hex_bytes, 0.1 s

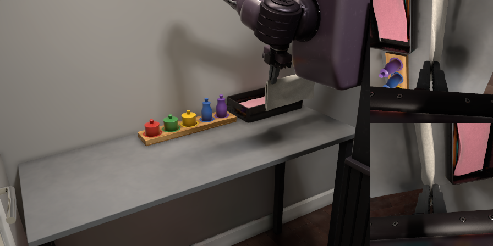R 470 438 1410, -9 98 20, -42 -22 88, 4. L 303 437 1330, -10 98 20, 43 22 -88, 4. Base. Camera 646, -3 41 91, 100 7 0

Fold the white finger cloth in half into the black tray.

7FA813803800800800F5D8077EC802800800800F65800800800
